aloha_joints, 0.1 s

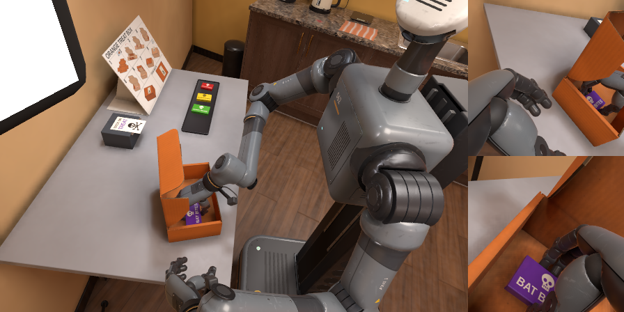R joints 41 29 -79 105 8 -70 77, 475 71 26, 0 2 -100, 95 30 1, 46, tips 17 13 124, 26 75 125, 6 75 125, -15 74 121. L joints -5 21 21 117 73 -98 20, 427 279 127, -33 -74 -59, -94 18 29, 60, tips 17 -8 124, 27 -85 125, 6 -85 124, -16 -85 121. Torso joints 713. Base. Camera 400 525 804, -4 -69 -73, -99 -7 12
[-0.093, 0.364, 0.371, 2.039, 1.271, -1.719, 0.343, 0.63, 0.017, -0.008, 0.124, 0.027, -0.085, 0.125, 0.006, -0.085, 0.124, -0.016, -0.085, 0.121, 0.720, 0.499, -1.380, 1.839, 0.146, -1.222, 1.337, 0.48, 0.017, 0.013, 0.124, 0.026, 0.075, 0.125, 0.006, 0.075, 0.125, -0.015, 0.074, 0.121, 0.713, 0.000, 0.000, 0.000]

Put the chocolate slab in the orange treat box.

[-0.093, 0.364, 0.370, 2.038, 1.271, -1.718, 0.343, 0.63, 0.017, -0.008, 0.124, 0.027, -0.085, 0.125, 0.006, -0.085, 0.124, -0.016, -0.085, 0.121, 0.709, 0.495, -1.385, 1.816, 0.133, -1.200, 1.341, 0.32, 0.018, 0.024, 0.123, 0.025, 0.068, 0.124, 0.006, 0.072, 0.124, -0.015, 0.074, 0.121, 0.713, 0.000, 0.000, 0.000]
